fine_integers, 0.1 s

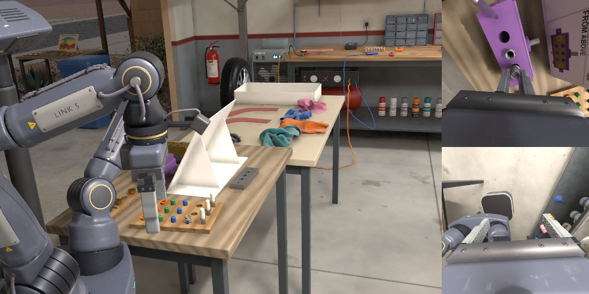R 320 -307 378, 0 0 -100, 0 -100 0, 110. L 164 714 115, 0 0 -100, 71 -71 0, 20. Base. Camera 432 -1011 723, 0 94 -33, 100 -3 -6
32019,-30653,37825,-31410,11,13,11000,16395,71398,11479,-29009,-11985,-27,2031,0,0,0

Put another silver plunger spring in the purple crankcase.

32037,-30629,37831,-31413,8,3,11000,16419,71421,11309,-29008,-11990,-17,5,5,0,-2
